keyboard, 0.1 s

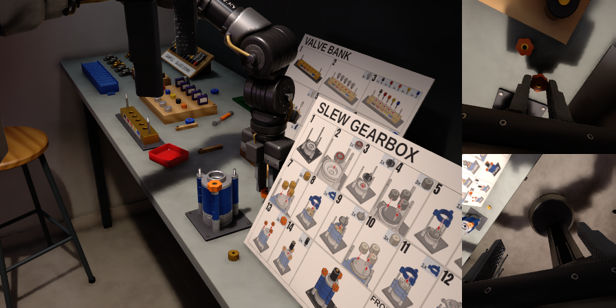R -56 123 425, 0 100 0, -16 0 -99, 110. L 66 520 857, 0 100 0, 62 0 -78, 25. Camera 567, -1 46 89, 100 1 0

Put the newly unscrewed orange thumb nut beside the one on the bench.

L> f6 e1 x25
